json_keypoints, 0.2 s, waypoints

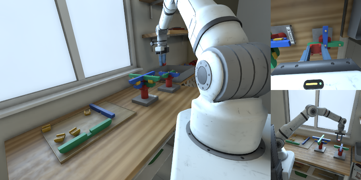R 302 -617 212, 1 0 -100, -36 -93 0, 33. Base. Camera 150 319 371, 36 -87 -35, -93 -35 -11
{"arm": {"points": [300.4, -616.7, 332.1, 311.5, -592.2, 212.1, 292.1, -641.7, 212.0]}, "base": [0.0, 0.0, 0.000]}

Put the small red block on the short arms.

{"arm": {"points": [281.4, -642.5, 310.9, 285.8, -634.7, 190.8, 278.2, -653.2, 191.0]}}
